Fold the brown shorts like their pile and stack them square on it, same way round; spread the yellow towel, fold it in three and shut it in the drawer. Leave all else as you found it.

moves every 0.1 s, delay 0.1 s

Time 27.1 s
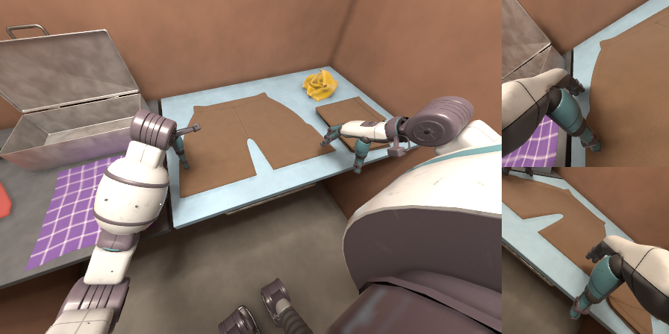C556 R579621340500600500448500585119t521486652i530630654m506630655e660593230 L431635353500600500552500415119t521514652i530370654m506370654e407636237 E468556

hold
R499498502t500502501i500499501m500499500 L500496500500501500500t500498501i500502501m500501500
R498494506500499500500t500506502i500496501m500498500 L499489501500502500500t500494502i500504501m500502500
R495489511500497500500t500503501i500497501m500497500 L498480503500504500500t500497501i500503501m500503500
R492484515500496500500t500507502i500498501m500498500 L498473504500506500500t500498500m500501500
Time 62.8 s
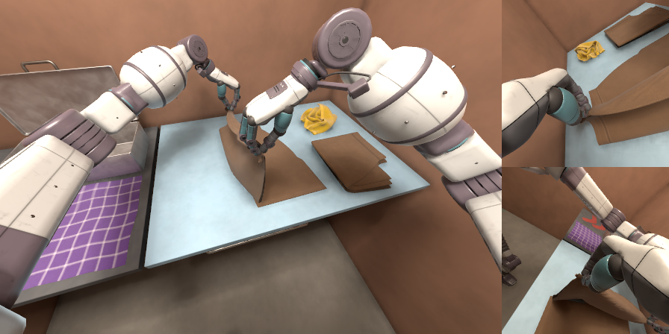C549 R509580330492600498402491481000t519554651i525571654m506567653e627580298 L478606428497600499410497458000t518442649i529435653m505430655e400569325 E503549

R527506507500500503500 L515503504499500501500
R527507507499499504500 L515504504500500502500
R527508508499499504500 L516505504500500502500e514495506
R527510508499499504500 L516505504499500502500
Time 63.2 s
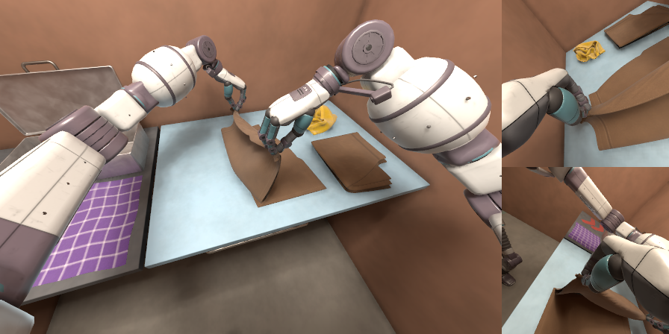C549 R520582333486599497403486481000t519554651i525571654m506567653e636582289 L484607430495600498410495458000t518442649i529435653m505430655e406569327 E503549

R526511507499499504500 L515506505
R526514507499499504500 L515509504500500501500
R526515508499499504500 L515509504500500502500
R525516507499499503500 L515508504
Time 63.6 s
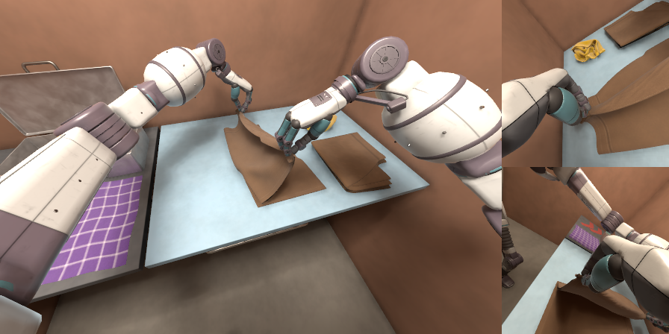C549 R531587336480598496404479480000t519554651i525571654m506567653e641585280 L490611432493600497410492458000t517442649i529435653m505430655e413568330 E503549

R525517507499500503500 L514509504499500502500
R524517507499499504500 L514510504
R523518506499499504500e509504484 L513510504499500502500
R522519506499499504500e508504485 L513511504
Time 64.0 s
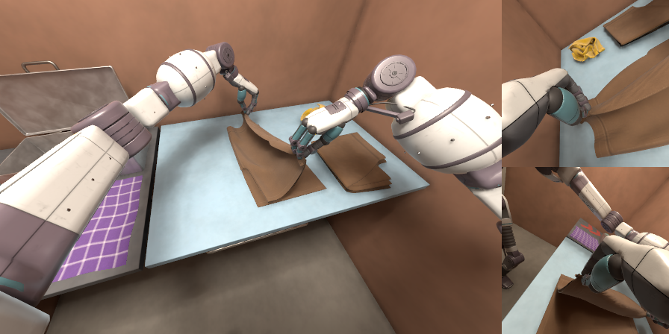C549 R541594339474596494406474479000t519554651i525571654m506567653e645588272 L496614433491599496410490458000t517442649i529435653m505430655e420568332 E503549

R521519506499499504500e506505486 L512510504500500502500
R521519506499499504500 L511510503500500502500
R520520506499499504500 L511511503
R520522505499499504500 L511512503499500501500
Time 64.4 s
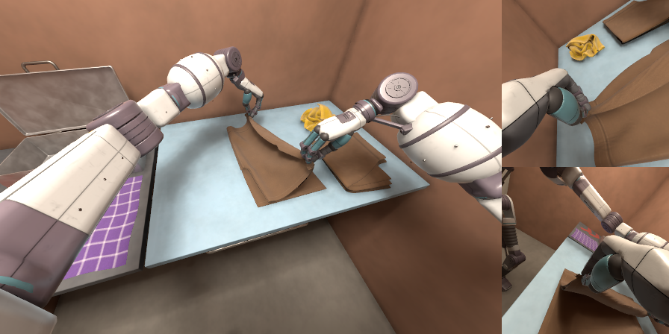C549 R550602341468595492408467478000t519554651i525571654m506567653e648590266 L501619435488599495410487458000t517442649i529435653m505430655e427568333 E503549

R519524505499499503500 L510512504499500502500
R518524506499499503500 L511512504
R517524505499499504500 L510513503500500502500
R516525504499499504500 L509513502
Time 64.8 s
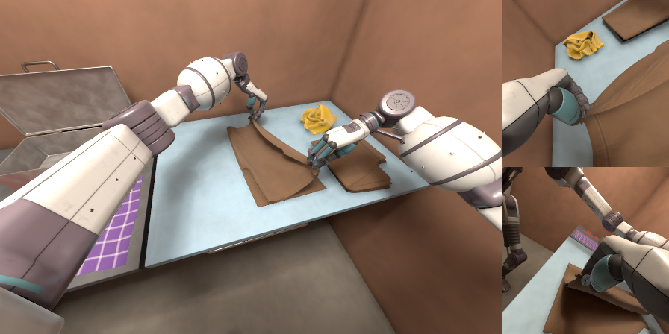C549 R559613344462592490411461477000t519554651i525571654m506567653e648595262 L506625436486599493410485458000t517442649i529435653m505430655e436569334 E503549

R515525504499499504500e500507494 L507512502500500501500
R513526504499499503500e499506496 L506513502499500501500
R512526504499500503500e498508496 L506514502
R510526503499500503500e496510496 L506513502
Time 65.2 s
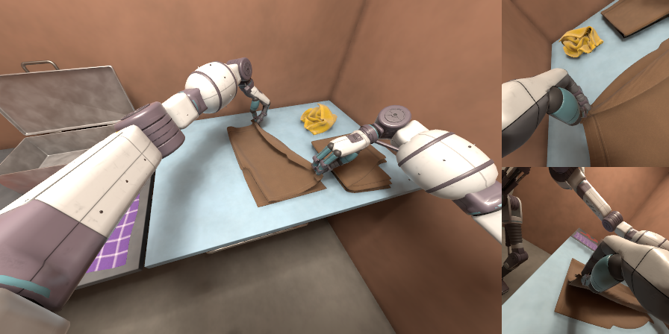C549 R564622345457590488413456477000t519554651i525571654m506567653e648597260 L509629437484599493411483458000t517442649i529435653m505430655e441570334 E503549

R509525502499500503500e496510496 L504513500
R507521502500500503500e496507498 L503509501
R505517501 L502508500
R503512501500500501500 L502506500
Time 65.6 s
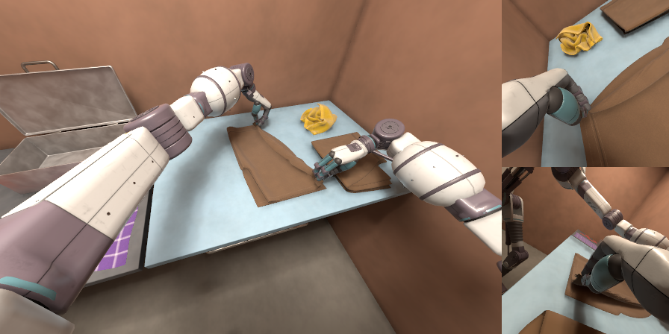C549 R568633346452587487416451477000t519554651i525571654m506567653e646602258 L511635438484598492411482458000t517441649i529435653m505430655e446571334 E503549

R502507500
hold
hold
hold
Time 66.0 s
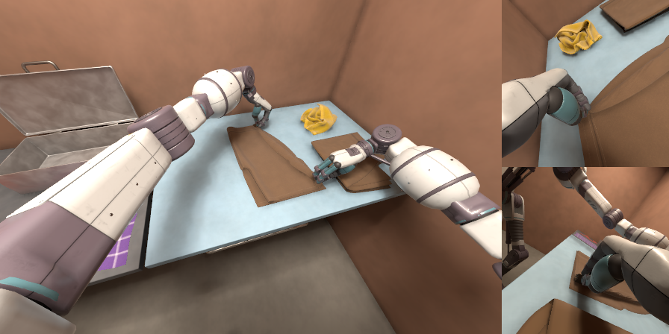C549 R569636346452587487416450477000t519554651i525571654m506567653e646603258 L511636438484598492411483458000t517441649i529435653m505430655e446572334 E503549

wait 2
R500499500
R497495500 L498497500
R495490499500500499500 L496494499
R491483497500501498500 L494489498501500499500
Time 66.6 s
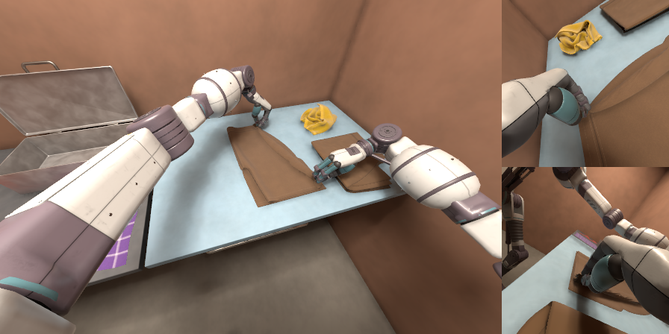C549 R568635346452587487416450477000t519554651i525571654m506567653e645602258 L511635437484598492411482458000t517441649i529435653m505430655e445571334 E503549

R487478496500501497500 L492486497
R483473495501501496500 L488483497501500499500
R481470494501501496500e505488504 L488482497500500498500e477494500
R480470494501501496500e505488505 L486483497500500498500
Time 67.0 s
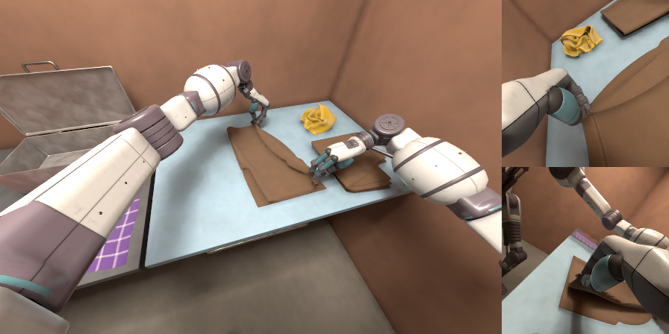C549 R562625345457589489413455478000t519554651i525571654m506567653e647600259 L507629436485599494411484458000t517441649i529435653m505430655e438571334 E503549

R479470494501501497500e503490506 L487483496500500498500
R479471494501501497500 L487483496501500498500
R478472494501501496500 L486484496
R477473493501501496500 L485486496500500498500
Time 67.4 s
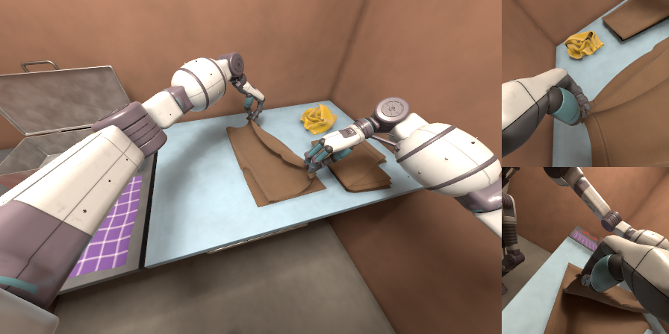C549 R554613342462592491410461479000t519554651i525571654m506567653e648595261 L502622435488599495410487458000t517441649i529435653m505430655e428569333 E503549

R476473493501501497500 L485487496500500498500
R475474493501501497500 L484488496501500498500
R474474493500501497500 L485487496
R474475492500501497500e495490516 L484488495500500498500
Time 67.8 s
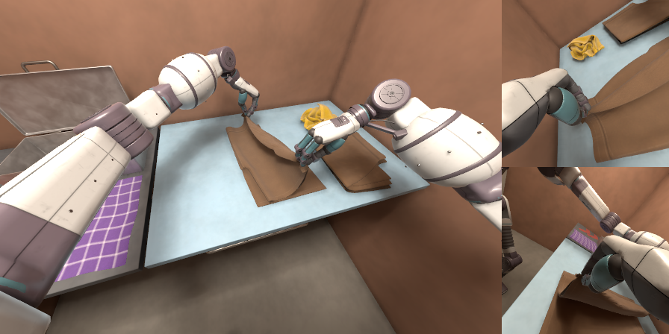C549 R544602340467594492408466480000t519554651i525571654m506567653e647592267 L495616433490599496410490458000t517441649i529435653m505430655e420569331 E503549

R473476492501501497500 L484488495500500498500
R472476492501501497500 L482489495501500498500
R471477491501501497500 L483490495
R471479492501501497500 L483491496500500498500
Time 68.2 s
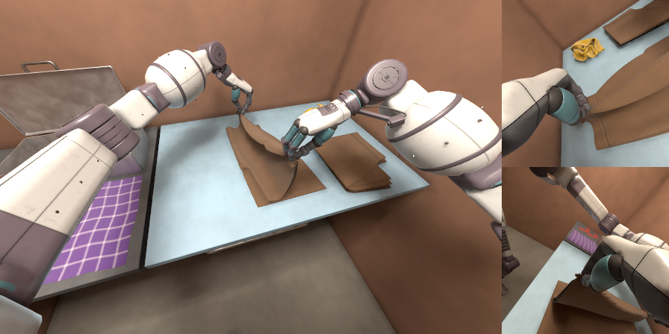C549 R532592336472596494406471481000t519554651i525571654m506567653e644589274 L489612431493600497410493458000t517441649i529435653m505430655e412569329 E503549

R470481492501501497500 L484492496500500498500
R470484492501500497500 L484493496501500498500
R469486491501500497500 L485494496501500498500
R468487491501500497500e483492523 L484494496501500498500
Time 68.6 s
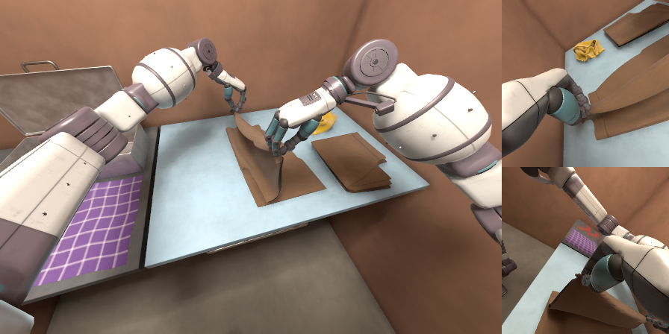C549 R520584333477597495405476481000t519554651i525571654m506568653e638586284 L482608429496600498409495458000t517441649i529435653m505430655e405569327 E503549

R467489490500500497500e482491524 L485495495501500498500
R470491491500500497500 L486496496501500498500
R473493492501500498500 L489498497500500498500
R480494495501500499500 L491498498500500498500e490498496
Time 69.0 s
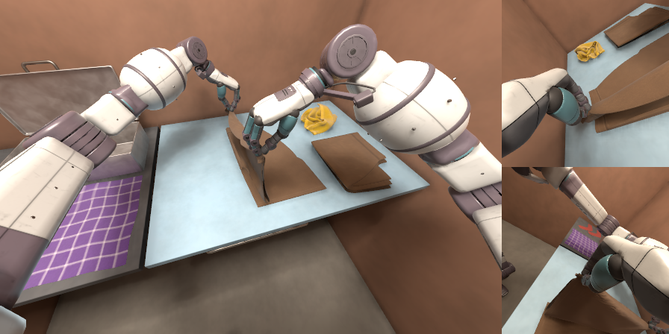C549 R507580330482598496404481481000t519554651i525571654m506568653e630583294 L476606428499600500409499458000t517441649i529435653m505430655e399570324 E503549

R486497496500500499500 L494498498e493498497
R493498498 Le496499498
R498499499
hold
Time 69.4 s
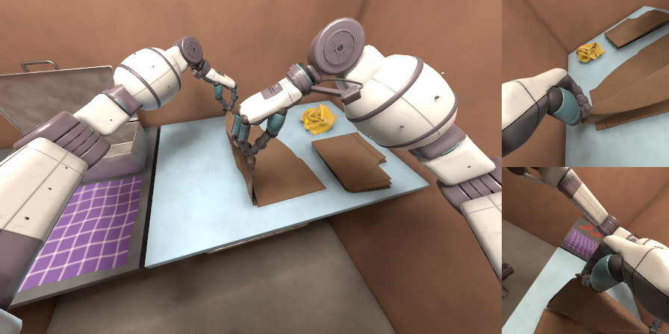C549 R502579328483598496403483481000t519554651i525571654m506568653e626582299 L474606427500600500409500458000t517441649i529435653m505430655e396570323 E503549

hold
hold
R503502501 L501501500
R506505502500500501500 L503503501
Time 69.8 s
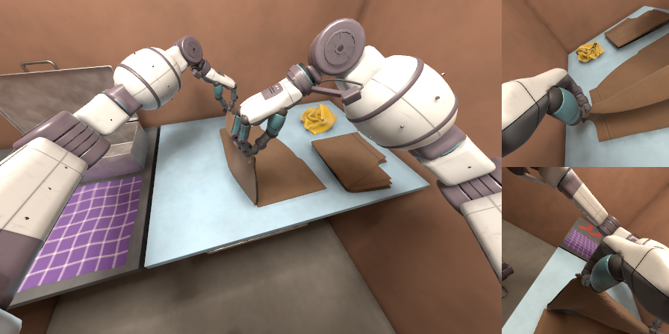C549 R502579328483598496403482481000t519554651i525571654m506568653e626582298 L474606427500600500409500458000t517441649i529435653m505430655e396570323 E503549

R511508503500500502500 L507505502500500501500
R515511504500500502500 L509505503500500502500
R519514505500500503500 L511506503500500502500
R521516505500499503500 L511507503499500502500
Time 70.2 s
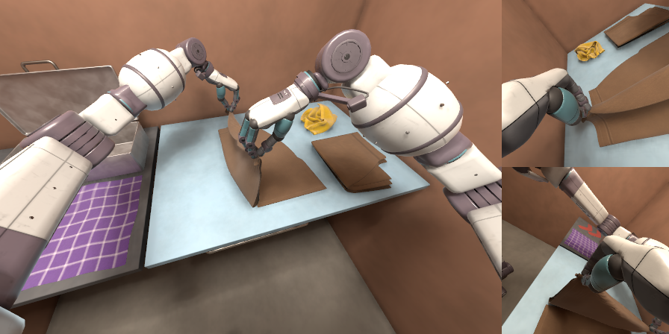C549 R507583330480598496404480481000t519554651i525571654m506568653e629584294 L477607428498600500409498458000t517441649i529435653m505430655e398570324 E503549

R521518505499499503500 L511509503499500502500
R521517506499499503500 L511508503499500502500
R521518506499500503500 L511509503499500502500
R521518506500500503500 L511508504
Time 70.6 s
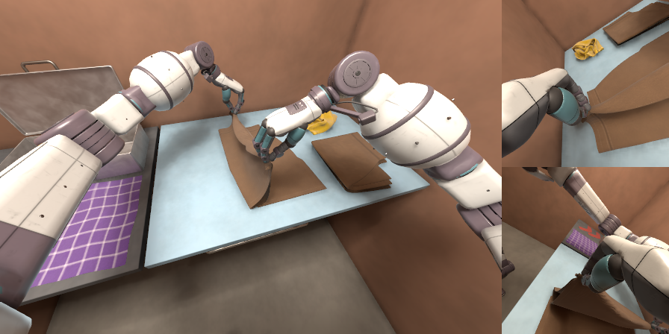C549 R516590332475597495405475480000t519554651i525571654m506568653e635589286 L481611429496600498409495458000t517441649i529435653m505430655e403570326 E503549

R520518505500499503500e512505481 L512508504500500502500
R520518505500499503500e511504482 L511509503500500502500
R520518506499499503500e510505482 L510509503499500502500
R520519506499500503500 L511510503499500502500
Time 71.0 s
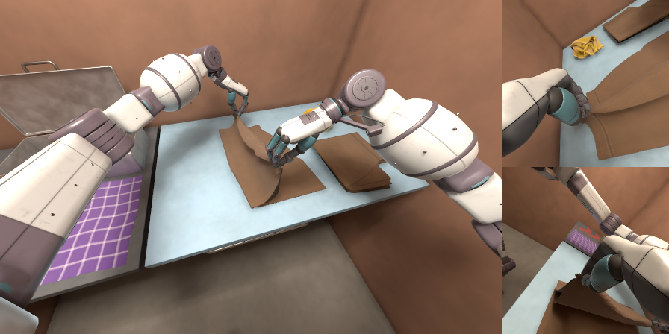C549 R524598334471595494407470479000t519554651i525571654m506568653e640592278 L486615431493600497409493458000t517441649i529435653m505430655e408571328 E503549

R520518506500500503500 L511509504500499502500
R520519505500499503500 L511509503500500502500
R519519505499499503500 L510509503499500502500
R518519505499499503500 L510509503499500502500
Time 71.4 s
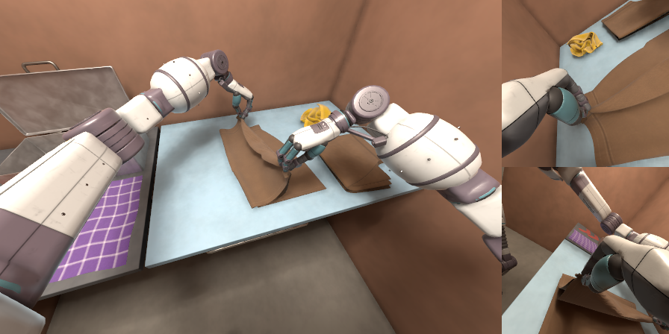C549 R532606336466594493409465479000t519554651i525571654m506567653e643595271 L490619432490599496410490458000t517441649i529435653m505430655e414571329 E503549

R519519506499500502500 L511511503499500502500
R519520505499500502500 L510511503500500502500
R519519505499499503500 L510510503500500502500
R519520505499499503500 L510510502499500502500
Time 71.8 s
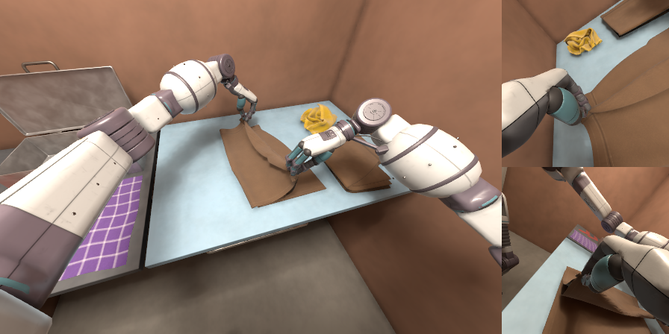C549 R540614338462592491410461479000t519554651i525571654m506567653e645598265 L494624433488599495410487458000t517441649i529435653m505430655e420572331 E503549

R518520506500499503500e504503491 L510510503499500502500
R518521505500499503500 L510511503
R518520505499499503500 L509512503500500502500
R518520505499500502500 L510511503499500502500
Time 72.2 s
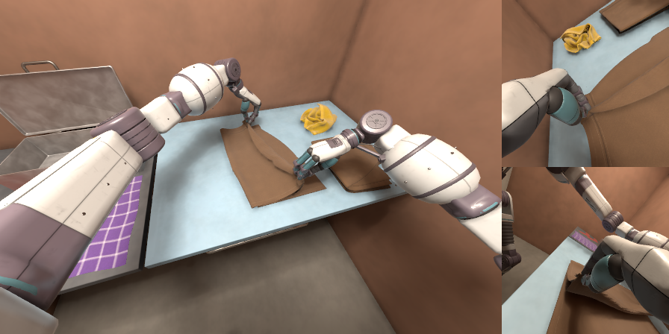C549 R547622340458590490413456478000t519554651i525571654m506567653e646600261 L498628434485599494411484458000t517441649i529435653m505430655e426572332 E503549

R517520505499500502500 L510511503499500502500
R517521505499499503500 L510511502
R516520504 L509511502500500502500
R513516504500500502500 L507510502
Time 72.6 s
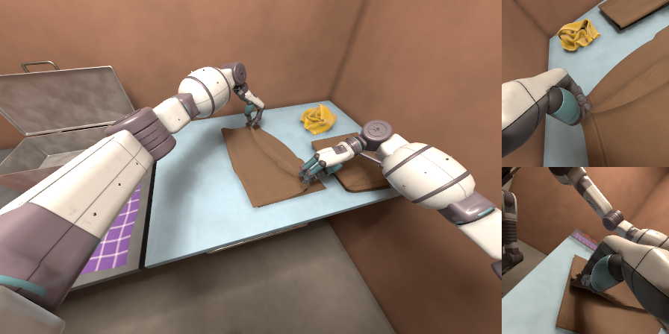C549 R554631342454588488415452478000t519554651i525571654m506567653e645603259 L502633435483598492411481458000t517441649i529435653m505430655e433572333 E503549

R510512503500500501500 L506507502500500501500
R507509502500499501500 L503505501
R504504501
R501501500500500500500 L500501500
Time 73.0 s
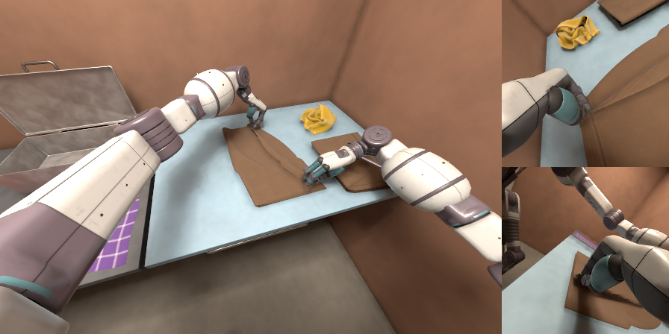C549 R558635344452587488416450477000t519554651i525571654m506567653e644605258 L504635436482598492411480458000t517441649i529435653m505430655e438573333 E503549

R500500500
hold
L500500500499500500500
hold
hold
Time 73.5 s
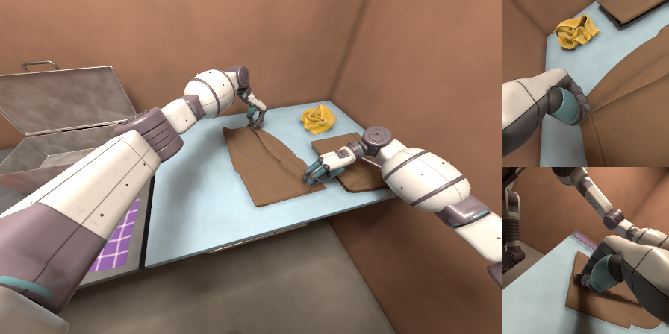C549 R558636344452587488416450477000t519554651i525571654m506567653e644605258 L504636436482598492411480458000t517441649i529435653m505430655e438573333 E503549

R501499500500500498500 L501500500
R502499500501500497500t506525488i503478491m501492496 L502500500501500499500t508480491i500516493m501512494
R502500500501500496500t504507497i504490496m500499499 L503500500t506498499i501504498m501504497
R502501500501500496500t502494502i504498500m500503501 L502500500500500499500t505510504i501497501m500501499
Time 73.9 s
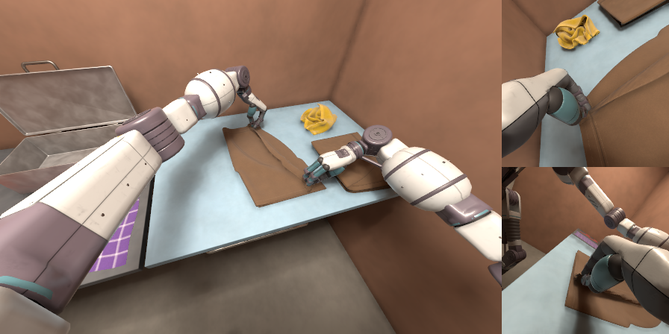C549 R559635344454588488415453477000t519554651i525571654m506567653e645604258 L505636436482598492411480459000t517441649i529435653m505430655e439573333 E503549

R502500501501500495500t502487502i504504500m500507501e504492502 L503500501500500499500t504517504i501491501m500496499
R502500501501500495500t501490503i502502501m500505502 L502500501500500498500t505515504i500494501m500498500
R501500500501500495500t501490501i501506501m500506501 L502500500t502511502i500494501m500495501
R501500500501500496500t500497500i500502500m500502500 L501500500501500499500t500503501m500498501
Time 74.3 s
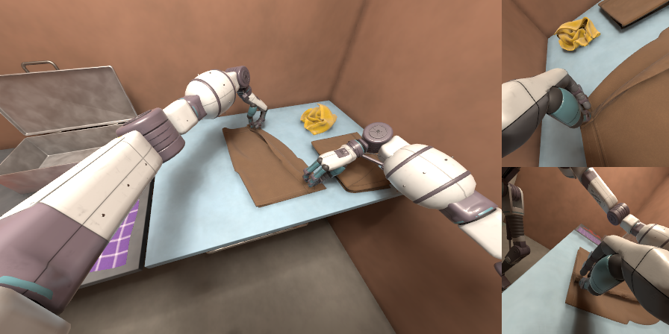C549 R560636344461591490412459476010t521542654i530573655m506573655e646601259 L506636436484598492411482459009t522457653i530428654m506428654e439573333 E503549

R502500500501500496500t500496500i499505500m500504500 L502500500501500499500t500504500i500495500m500495500
R502500500501500495500t500501500i499501500m500501500 L502501500501500498500t499500500i500499500m500499500
R502500501501500495500t500497500i500504500m500503500 L503501501t500503500i500496500m500496500
R502500501501500496500t500494500i500506500m500506500 L503501501500500499500t500506500i500494500m500494500
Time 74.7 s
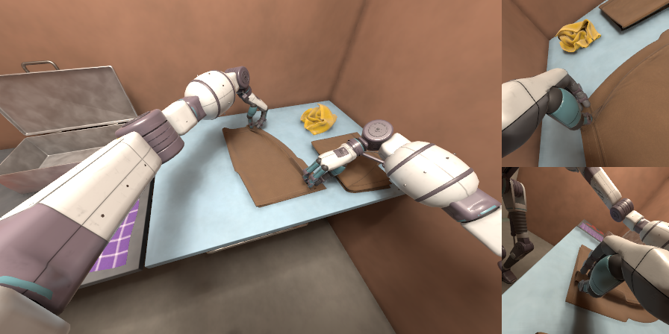C549 R561636344466594491409465476017t521539654i530577655m506577655e647600259 L507636436486599493410484458016t521460653i530424654m506424654e438574333 E503549

R503500501501500496500t500493500 L504500501500500498500t500507500i500493500m500493500e499498500
R505501501501500497500i500504500 L504501500501500498500i500495500e496500500
R507501502501500496500m500502500 L504500501502500497500
R509501503501500495500i500501500 L507500502502500496500
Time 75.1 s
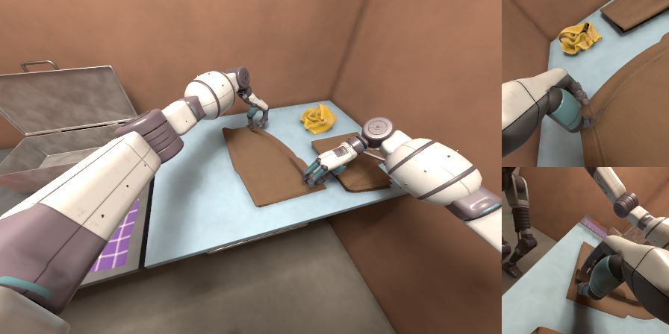C549 R562636344471596492408470475029t521533653i530582655m506582655e647598260 L508636436488599494410487458028t521466653i530418654m506417655e438574333 E503549

R511501503502500493500 L509501502502500495500
R513502503502500493500 L512502502502500494500
R514501503502500493500 L512501503503500494500
R515500504502500493500 L512500503503499495500
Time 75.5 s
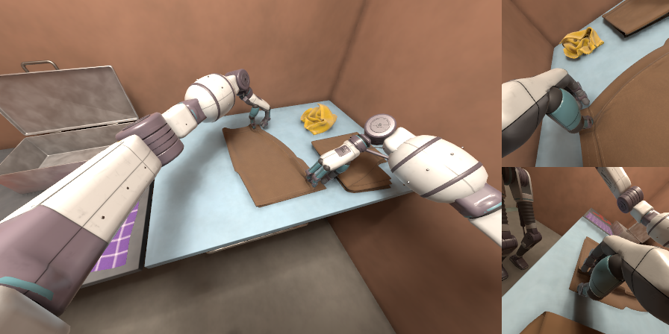C549 R567637346480598494405479475030t521533653i530583655m506583655e648596260 L512636437495600497410494458029t521467653i530417654m506417655e438576332 E503549

R516499505502500494500 L513499503503499496500
R517499505501500495500 L515499501502498496500
R516498504501500496500 L514498500501498496500
R513497503501500497500 L512498499501498497500
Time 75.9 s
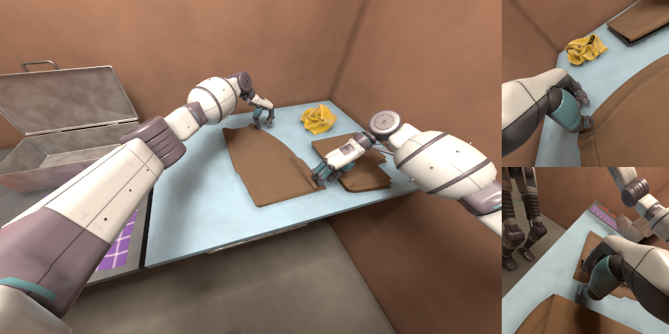C549 R574637348488599497404488475030t521533653i530583655m506583655e650593260 L518636439501600500410501456029t521467653i530417654m506417655e439578332 E503549

R508495503501501498500 L508496498501497498500
R504494502500502498500e503492500 L505495495501497499500
R502491501500503498500 L503491495501497500500
R501488501500503499500 L504488495500497500500
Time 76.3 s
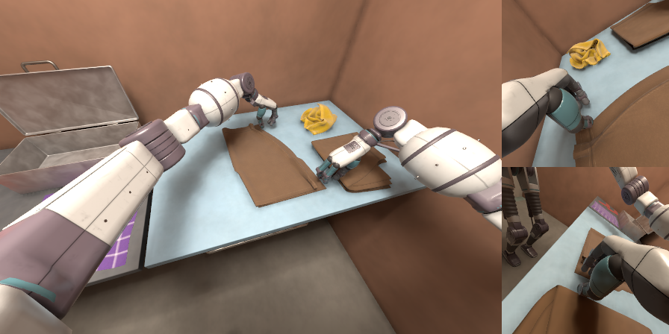C549 R578635349492600498403491476030t521533653i530583655m506583655e651591260 L522635437504600501412504453029t521467653i530417654m506417655e437580331 E503549

R501486501500503499500 L504487493500496500500
R501484502500503499500 L504485493500496500500
R500483502500503499500 L503484493500497500500
R500484502500502499500 L502484494500497500500e489493501
